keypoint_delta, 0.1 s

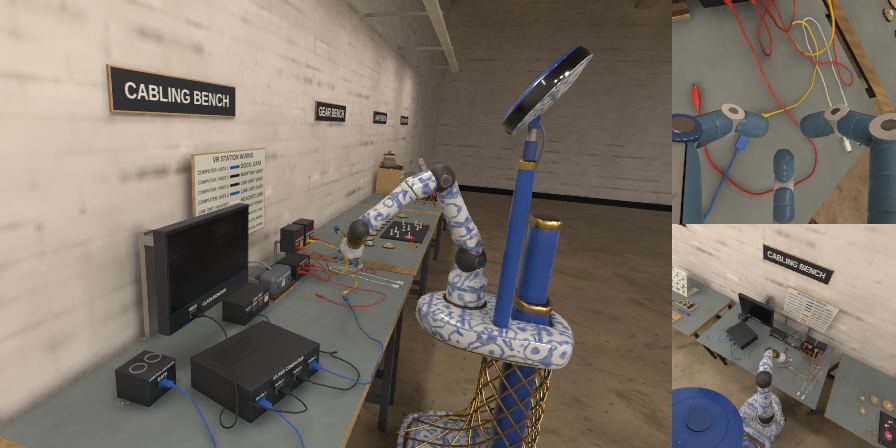R 74 526 1543, -11 67 74, 96 -11 24, 29, tips 0 -22 133, 20 12 132, -20 11 133. Base. Camera 702, 1 24 97, 100 -6 0

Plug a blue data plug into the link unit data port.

R499486488531532472520523473i500499500m501500500
